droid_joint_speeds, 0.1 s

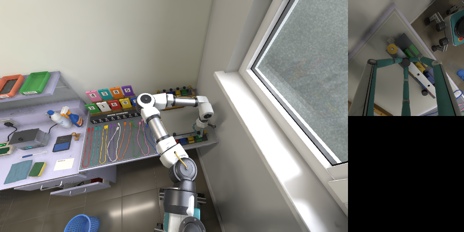R joints 112 48 88 119 -94 -77 156, -64 -562 64, 0 0 -100, 80 60 -1, 21, tips 0 -18 199, 15 9 199, -14 9 199. Torso joints 265. Base. Head -84 56. Camera 80 -81 998, 6 -55 -83, -99 -11 0

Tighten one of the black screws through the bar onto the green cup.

[0.00, 0.00, 0.00, 0.00, 0.00, 0.00, 0.00, 0.92, 0.000, -0.065, 0.015, 0.095, 0.041, 0.035, -0.090, 0.065, 0.035, 0.000, 0.000, 0.000, 0.00, 0.00, 0.00]
